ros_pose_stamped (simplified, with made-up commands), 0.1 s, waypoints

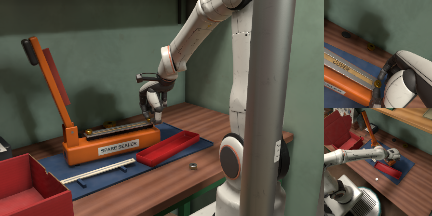R 597 -123 97, 3 0 -100, 98 -22 3, 11, tips 24 43 155, 25 90 156, 9 61 104, -14 57 93, -30 55 84. Camera -309 541 507, 75 -59 -30, -62 -78 -1
pose: {position: {x: 0.5966, y: -0.1230, z: 0.0967}, orientation: {x: 0.781, y: 0.625, z: 0.011, w: 0.010}}
gripper: {position: 0.0115}
thumb: {thumb_x: 0.0243, thumb_y: 0.0430, thumb_z: 0.1545}
index: {index_x: 0.0246, index_y: 0.0902, index_z: 0.1563}
middle: {middle_x: 0.0091, middle_y: 0.0614, middle_z: 0.1038}
ring: {ring_x: -0.0143, ring_y: 0.0572, ring_z: 0.0929}
little: {little_x: -0.0300, little_y: 0.0552, little_z: 0.0837}

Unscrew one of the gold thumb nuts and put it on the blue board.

pose: {position: {x: 0.5975, y: -0.1226, z: 0.0960}, orientation: {x: 0.815, y: 0.580, z: 0.007, w: 0.014}}
gripper: {position: 0.0123}
thumb: {thumb_x: 0.0243, thumb_y: 0.0428, thumb_z: 0.1547}
index: {index_x: 0.0247, index_y: 0.0911, index_z: 0.1570}
middle: {middle_x: 0.0089, middle_y: 0.0614, middle_z: 0.1031}
ring: {ring_x: -0.0144, ring_y: 0.0573, ring_z: 0.0925}
little: {little_x: -0.0302, little_y: 0.0552, little_z: 0.0830}
